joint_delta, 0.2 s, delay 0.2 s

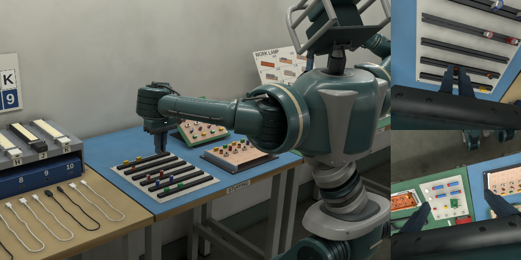R joints 126 76 -89 120 -63 116 -130, 311 -332 309, 0 0 -100, 0 100 0, 110. L joints 94 39 -105 84 -86 78 -136, 528 223 67, 0 1 -100, -1 100 1, 11. Torso joints 351. Base. Camera -688 1099 732, 71 -60 -37, -64 -77 3

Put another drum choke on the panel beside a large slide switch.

R499501499502499498500500 L506412495566497491652498 T501 B500500500
